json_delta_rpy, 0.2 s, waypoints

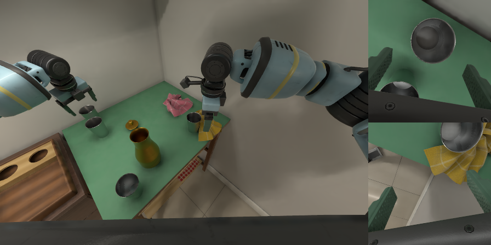R 511 -91 168, 6 -2 -100, 99 -14 6, 96. L 631 451 132, 19 18 -97, 86 -51 7, 97. Base. Camera 193 -1 505, 66 -1 -75, -2 -100 0

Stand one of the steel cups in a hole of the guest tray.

{"right": {"position": {"x": 48.2, "y": 16.0, "z": -20.0}, "rotation": {"roll": 0.5, "pitch": -0.5, "yaw": 5.0}}, "left": {"position": {"x": 4.4, "y": 2.1, "z": 0.4}, "rotation": {"roll": 0.2, "pitch": -0.5, "yaw": 0.0}}, "base": {"forward": -0.2, "left": 0.0, "turn_left": 0.0}}
